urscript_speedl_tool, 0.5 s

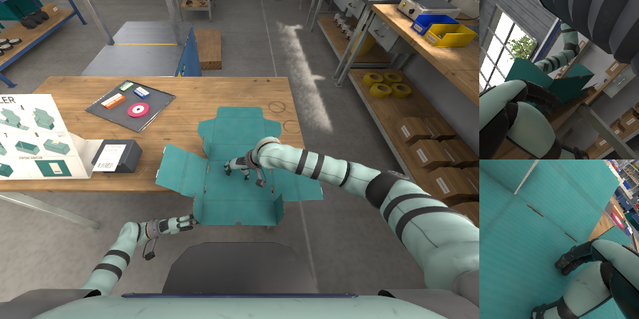R -7 588 316, 0 100 0, -94 0 34, 55, tips 13 6 105, 18 74 105, 3 74 105. L -163 662 157, 80 57 21, -55 82 -15, 62, tips 13 -2 104, 18 -76 105, 3 -77 105. Base. Head 0 52. Camera 1403, 0 84 55, 100 0 0

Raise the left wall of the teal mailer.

speedl(in_tool([0.000, 0.000, 0.000, 0.00, 0.00, 0.00]), a=5) # right
rq_move(65) # right
set_thumb([0.000, 0.000, 0.000]) # right
set_index([0.000, 0.000, 0.000]) # right
set_middle([0.000, 0.000, 0.000]) # right
speedl(in_tool([0.019, -0.090, -0.002, 0.01, 0.01, 0.01]), a=5) # left
rq_move(58) # left
set_thumb([0.000, 0.000, 0.000]) # left
set_index([0.000, 0.000, 0.000]) # left
set_middle([0.000, 0.000, 0.000]) # left
set_base([0.000, 0.000, 0.000])
set_head([0.00, 0.00])
